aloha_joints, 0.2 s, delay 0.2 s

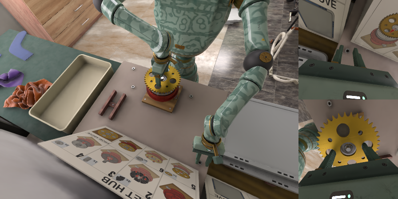R joints 105 10 -106 94 -107 90 -35, 429 8 169, 0 0 -100, 100 1 0, 82. L joints 74 26 -81 46 -137 62 21, 698 307 44, 47 9 -88, 18 -98 0, 31. Torso joints 388. Base. Camera 842 193 755, -41 -28 -87, -43 90 -9
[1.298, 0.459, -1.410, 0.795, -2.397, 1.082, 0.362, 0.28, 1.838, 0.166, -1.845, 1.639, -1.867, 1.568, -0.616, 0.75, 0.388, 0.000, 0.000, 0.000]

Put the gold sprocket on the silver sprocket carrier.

[1.298, 0.459, -1.410, 0.795, -2.396, 1.082, 0.362, 0.28, 1.819, 0.164, -1.854, 1.640, -1.883, 1.548, -0.607, 0.65, 0.388, 0.000, 0.000, 0.000]
